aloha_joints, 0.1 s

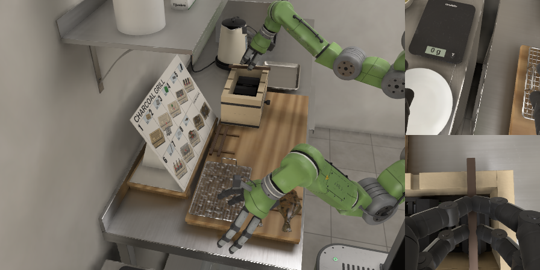R joints 19 8 74 39 48 -118 113, 645 -354 1105, 45 0 -89, 0 -100 0, 0, tips 18 -6 140, 18 4 142, -18 10 146, -18 -10 146. L joints 31 3 39 95 54 -122 119, 568 429 1087, 63 14 -77, 21 -98 0, 126, tips 18 74 147, 18 -74 147, -18 -74 147, -18 74 147. Torso joints 766. Base. Camera 459 1047 1866, 20 -75 -62, -97 -24 -2
[0.543, 0.054, 0.672, 1.666, 0.942, -2.122, 2.074, 1.00, 0.018, 0.074, 0.147, 0.018, -0.074, 0.147, -0.018, -0.074, 0.147, -0.018, 0.074, 0.147, 0.335, 0.147, 1.299, 0.680, 0.843, -2.058, 1.979, 0.00, 0.018, -0.006, 0.140, 0.018, 0.004, 0.142, -0.018, 0.010, 0.146, -0.018, -0.010, 0.146, 0.766, 0.000, 0.000, 0.000]

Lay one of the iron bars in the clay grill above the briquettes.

[0.543, 0.053, 0.672, 1.666, 0.942, -2.122, 2.074, 1.00, 0.018, 0.074, 0.147, 0.018, -0.074, 0.147, -0.018, -0.074, 0.147, -0.018, 0.074, 0.147, 0.334, 0.139, 1.293, 0.686, 0.835, -2.046, 1.972, 0.00, 0.018, -0.009, 0.141, 0.018, 0.005, 0.143, -0.018, -0.002, 0.141, -0.018, 0.002, 0.141, 0.766, 0.000, 0.000, 0.000]
